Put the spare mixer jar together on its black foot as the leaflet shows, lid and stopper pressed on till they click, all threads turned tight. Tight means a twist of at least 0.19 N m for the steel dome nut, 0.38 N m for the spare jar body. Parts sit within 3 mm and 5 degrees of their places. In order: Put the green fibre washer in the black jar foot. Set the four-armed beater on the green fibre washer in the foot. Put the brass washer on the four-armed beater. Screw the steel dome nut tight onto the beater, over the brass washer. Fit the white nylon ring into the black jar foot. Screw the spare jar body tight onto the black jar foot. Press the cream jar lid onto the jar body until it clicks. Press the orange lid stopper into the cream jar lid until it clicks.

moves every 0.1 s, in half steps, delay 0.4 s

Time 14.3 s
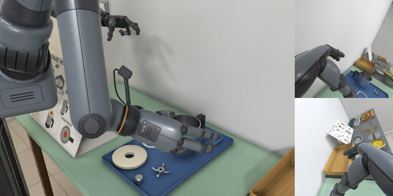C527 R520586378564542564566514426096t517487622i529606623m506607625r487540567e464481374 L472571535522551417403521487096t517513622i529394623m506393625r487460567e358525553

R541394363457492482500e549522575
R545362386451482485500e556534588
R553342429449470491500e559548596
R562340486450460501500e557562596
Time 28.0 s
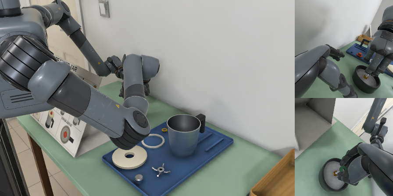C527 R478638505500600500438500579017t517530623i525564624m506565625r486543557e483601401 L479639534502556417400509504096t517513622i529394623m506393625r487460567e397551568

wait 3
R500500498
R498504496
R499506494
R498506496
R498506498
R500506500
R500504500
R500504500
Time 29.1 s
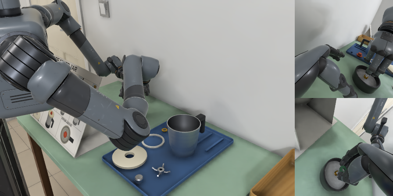C527 R477638505500600500438500579017t517530623i525564624m506565625r486543557e483601400 L479639534502556417400509504096t517513622i529394623m506393625r487460567e397551568

hold
R500502498
R500504498
R500504500
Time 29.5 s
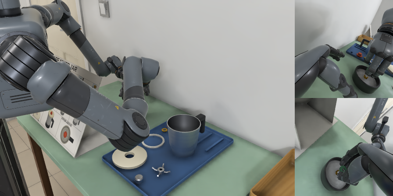C527 R477640505500600500438500579017t517530623i525564624m506565625r486543557e483601400 L479639534502556417400509504096t517513622i529394623m506393625r487460567e397551568

R500504500
R500504500500500498500
R500506500
R500508500
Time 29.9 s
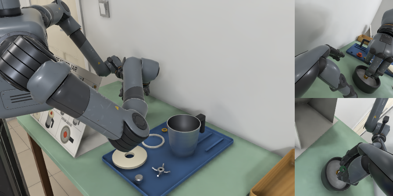C527 R477640505500600500438500579017t517530623i525564624m506565625r486543557e483602400 L479639534502556417400509504096t517513622i529394623m506393625r487460567e397551568

R500510500
R500510500
R500510498
R500512498
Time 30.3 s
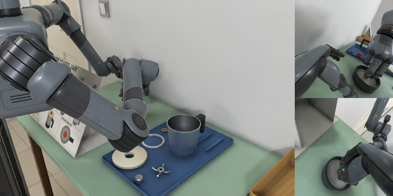C527 R477641505500600500438500579017t517530623i525564624m506565625r486543557e483602400 L479639534502556417400509504096t517513622i529394623m506393625r487460567e397551568

R500512500
R498512500
R498510500
R500510500
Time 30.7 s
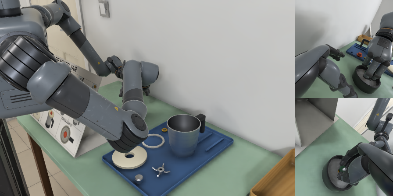C527 R477644505500600500438500579017t517530623i525564624m506565625r486543557e482602400 L479639534502556417400509504096t517513622i529394623m506393625r487460567e397551568

R500510500
R500500500t500508498i500497499
hold
hold
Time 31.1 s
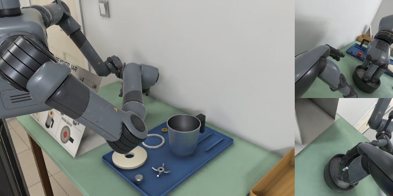C527 R477646505500600500438500579017t517530623i525564624m506565625r486543557e481603400 L479639534502556417400509504096t517513622i529394623m506393625r487460567e397551568

R500500498
hold
hold
Rt500505499i500499500m500497499
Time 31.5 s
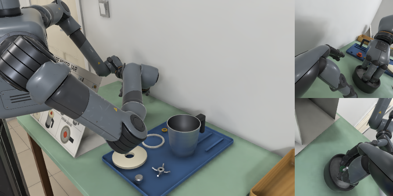C527 R477646505500600500438500579017t517530623i525563624m506565624r486543557e481603400 L479639534502556417400509504096t517513622i529394623m506393625r487460567e397551568

Rt500501500m500499500
Rt500499500i500501500m500501500
Rt500499500i500501500m500501500
Rt500498500i500502500m500502500
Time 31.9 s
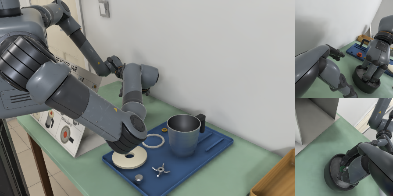C527 R477646504500600500438500579017t517530623i525563624m506565624r486543557e481603400 L479639534502556417400509504096t517513622i529394623m506393625r487460567e397551568

Rt500497500i500503500m500503500
Rt500496500i500503500m500504500
Rt500496500m500504500
Rm500503500
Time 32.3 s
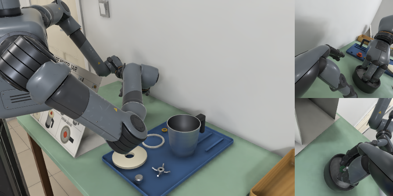C527 R477646504500600500438500579020t517529624i525564624m506566625r486543557e481603400 L479639534502556417400509504096t517513622i529394623m506393625r487460567e397551568

hold
R500494500
R500478500t500501500
R500464500t501500500i500501500m500499500r500499503
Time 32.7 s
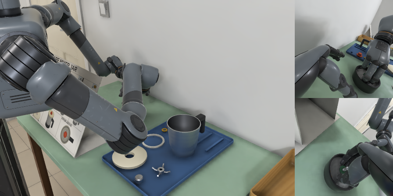C527 R477646504500600500438500579026t517525623i525567624m506570624r486543557e481603400 L479639534502556417400509504096t517513622i529394623m506393625r487460567e397551568

R500456500i500502500r500498506
R500456500t500499500r500498507
R500474500r500499505
Rr500500504
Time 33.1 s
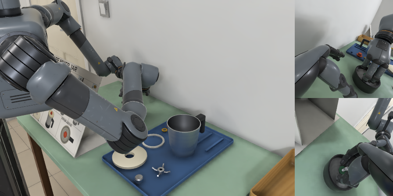C527 R477644505500600500438500579028t516524623i525567624m506571624r486543557e482603400 L479639534502556417400509504096t517513622i529394623m506393625r487460567e397551568

hold
hold
Ri500501500
Rt500494501i501508502m500494497
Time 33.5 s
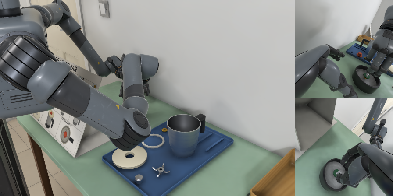C527 R477636504501600500438500579029t517524623i526569624m506570624r487540564e484601400 L479639534502556417400509504096t517513622i529394623m506393625r487460567e397551568

Rt500482502i502520503m500480483
Rt500471500i503529500m500475467
Rt500471497i502526497m500482458
Rt500480497m500493473
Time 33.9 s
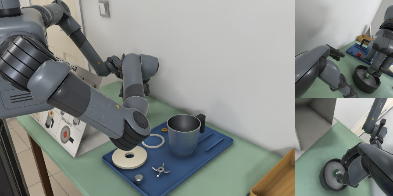C527 R477636504500600500438500579029t517524623i526569624m506570624r487541566e484601400 L479639534502556417400509504096t517513622i529394623m506393625r487460567e397551568

Rm500500486
Rm500500495
Ri500501500
Rm500500498
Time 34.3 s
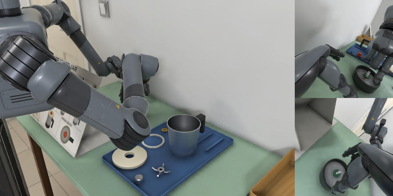C527 R477636504500600500438500579063t517493623i529602625m506543584r487541566e484601400 L479639534502556417400509504096t517513622i529394623m506393625r487460567e397551568

R501498492t500509502i499491501
R504494478t500514502i499488501
R506494460t500514502i499489501
R509496443500502502500i499489500
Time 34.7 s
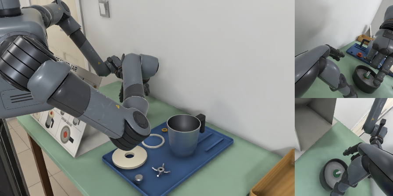C527 R477636505500600500438500579071t517487622i529606624m506543576r487541566e484601400 L479639534502556417400509504096t517513622i529394623m506393625r487460567e397551568

R513498425500506502500t500504500i499488500
R515502409500510500500i499489500
R517502399498512500500t500502498i499489500
R520504391498512500500t500508499i499488500
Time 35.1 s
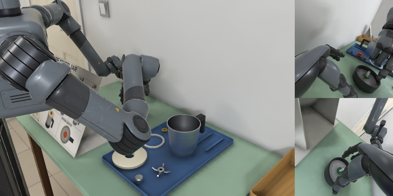C527 R478636498500600500438500579051t517500624i528593625m506544575r487541566e484601396 L479639534502556417400509504096t517513622i529394623m506393625r487460567e397551568

R524504390500512500500t500511500i500495500
R526504390500514502500t500511500i500495500
R529506388498516502500t500510500e451476401
R529506388498518502500t500499500i500498500
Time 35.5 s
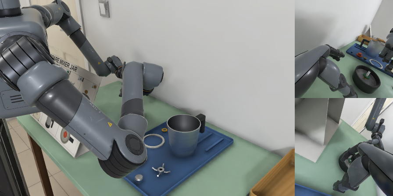C527 R481636481500600500444500583041t517504624i527580625m506544575r487541566e481602377 L479639534502556417400509504096t517513622i529394623m506393625r487460567e397551568

R532506391498518500500t500502500i499495499m500500499
R536506393498520500500t500501500i500500499m500500501
R540506399500522500500t500505500i500501500m500500501
R543508410500524500500t500501500i500501500
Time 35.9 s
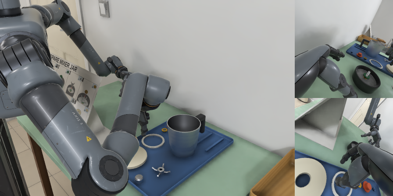C527 R488637453500600500455500589023t517518624i526571625m506544575r487541566e472598353 L479639534502556417400509504096t517513622i529394623m506393625r487460567e397551568

R543510424498524502500t500504499i499495499m500500498r500500499
R542514442498522502500t500501500i500500501m500500499r500500501
R536518463498518500500t500505500i500498500m500500499r500499500
R524522482500512500500t500501500i500503500m500500501r500500501
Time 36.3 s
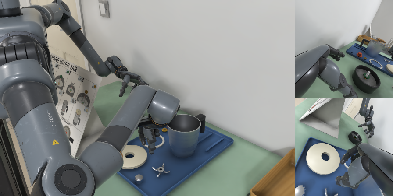C527 R495638433500600501467500595022t517518624i526570624m506544575r487541566e460588335 L479639534502556417400509504096t517513622i529394623m506393625r487460567e397551568

R513520495500506500500i500502500
R504510498
hold
R500500500
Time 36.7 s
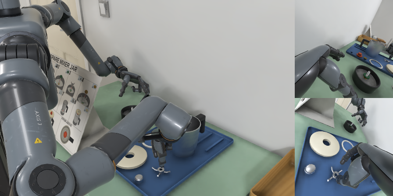C527 R505641419499600500484500599017t517522623i525568625m506544574r487540566e454583330 L479639534502556417400509504096t517513622i529394623m506393625r487460567e397551568

hold
R498500500
R496504498
R496506496
R498510498
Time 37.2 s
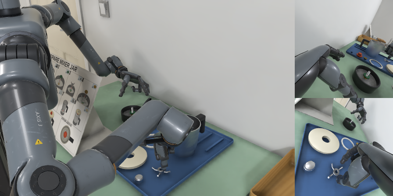C527 R506643419499600500486500599019t517522623i526571625m506544575r487541567e454584330 L479639534502556417400509504096t517513622i529394623m506393625r487460567e397551568

R498510500
R500510500
R500512500
R500512500
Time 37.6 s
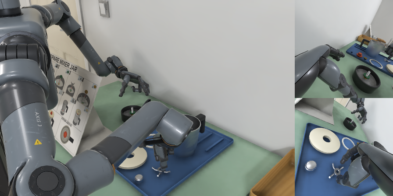C527 R505644419499600500486500599019t517522623i526571625m506544575r487541567e453584330 L479639534502556417400509504096t517513622i529394623m506393625r487460567e397551568

R500512500
R500510500
R500510500
R498510500
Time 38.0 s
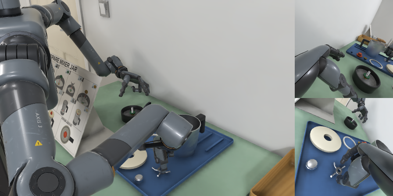C527 R505647419499600500486500599019t517522623i526571625m506544575r487541567e453585330 L479639534502556417400509504096t517513622i529394623m506393625r487460567e397551568

R498510500
R500512500
R500512500
R500500498
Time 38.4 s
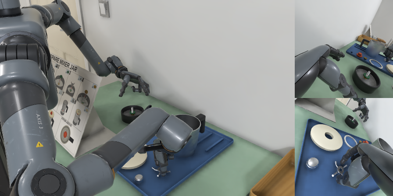C527 R505649419499600500486500599019t517522623i526571625m506544575r487541567e453586331 L479639534502556417400509504096t517513622i529394623m506393625r487460567e397551568

hold
Ri500501500
hold
hold
